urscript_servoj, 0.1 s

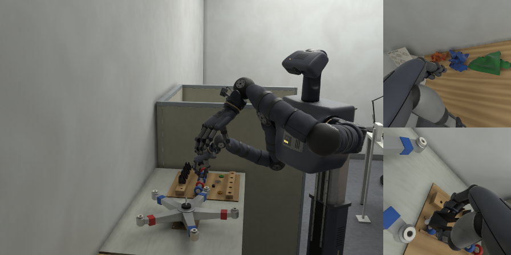R joints -26 14 40 131 7 -82 13, 273 -518 920, -14 -17 -97, 76 -65 1, 25, tips 16 26 124, 23 66 125, 7 66 125, -10 43 56, -22 42 51. L joints 103 32 -73 103 71 -98 66, 546 96 1280, 0 0 -100, -100 0 0, 96, tips 15 12 123, 21 -106 124, 4 -106 125, -13 -107 122, -28 -104 102. Torso joints 790. Base. Camera 1134 1150 1672, -42 -87 -26, -90 43 0
servoj([-0.4542, 0.2405, 0.7001, 2.2812, 0.1222, -1.4327, 0.2188]) # right
rq_move(189) # right
set_thumb([0.016, 0.026, 0.124]) # right
set_index([0.023, 0.066, 0.125]) # right
set_middle([0.007, 0.066, 0.125]) # right
set_ring([-0.010, 0.043, 0.056]) # right
set_little([-0.022, 0.042, 0.051]) # right
servoj([1.7964, 0.5627, -1.2715, 1.7974, 1.2394, -1.7092, 1.1581]) # left
rq_move(0) # left
set_thumb([0.015, 0.012, 0.123]) # left
set_index([0.021, -0.106, 0.124]) # left
set_middle([0.004, -0.106, 0.125]) # left
set_ring([-0.013, -0.107, 0.122]) # left
set_little([-0.028, -0.104, 0.102]) # left
set_torso([0.790])
set_base([0.000, 0.000, 0.0000])

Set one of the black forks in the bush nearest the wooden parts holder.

servoj([-0.4510, 0.2111, 0.6078, 2.3353, -0.0420, -1.5491, 0.4118]) # right
rq_move(229) # right
set_thumb([0.019, 0.059, 0.110]) # right
set_index([0.022, 0.049, 0.119]) # right
set_middle([0.005, 0.048, 0.117]) # right
set_ring([-0.010, 0.044, 0.055]) # right
set_little([-0.021, 0.042, 0.051]) # right
servoj([1.7973, 0.5615, -1.2711, 1.7987, 1.2398, -1.7104, 1.1602]) # left
set_base([0.000, 0.000, 0.0004])
